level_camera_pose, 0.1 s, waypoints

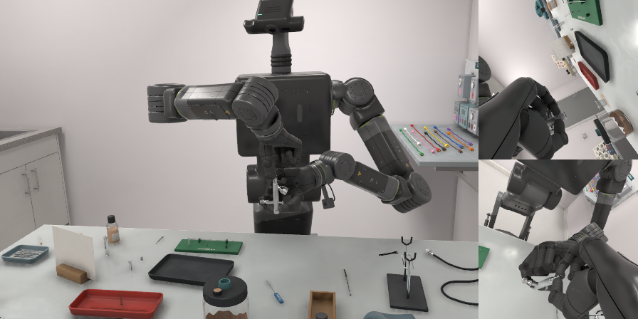R 72 282 937, 4 100 4, 48 -5 87, 0, tips 18 36 106, 19 55 108, 6 44 67, -10 41 60, -22 40 54. L 64 350 930, -37 24 -90, 92 0 -38, 0, tips 17 -35 106, 19 -55 108, 7 -45 63, -10 -43 56, -22 -42 51. Base. Camera 502, -1 24 97, 100 4 0
R518570484504600504548495587000t500500500i500500500m500500500r500500500l500500500 L516587482463524410592500462000t500500500i500500500m500500500r500500500l500500500 B500500500

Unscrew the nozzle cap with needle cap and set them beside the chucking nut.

R518570485500600504497496600000t501504499i501496498r500501499l501501499 Lt503480489i505521482m500501500r500501501l501500500
